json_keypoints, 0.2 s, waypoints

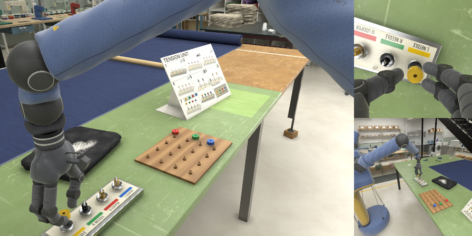R 789 -382 937, 0 0 -100, -5 100 0, 30, tips 0 -27 176, 15 25 178, -15 26 178. Base. Camera 358 16 1422, 31 -85 -43, -94 -35 0
{"arm": {"points": [789.6, -381.9, 1056.6, 790.3, -406.5, 936.5, 787.9, -356.6, 936.6], "thumb": [0.0, -26.8, 176.5], "index": [15.2, 25.4, 177.9], "middle": [-15.2, 25.9, 177.9]}, "base": [0.0, 0.0, 0.000]}

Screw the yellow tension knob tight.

{"arm": {"points": [791.2, -380.6, 1057.9, 802.1, -402.4, 937.8, 778.9, -358.3, 938.0], "thumb": [0.0, -26.9, 176.4], "index": [15.2, 25.5, 177.8], "middle": [-15.2, 26.0, 177.8]}}
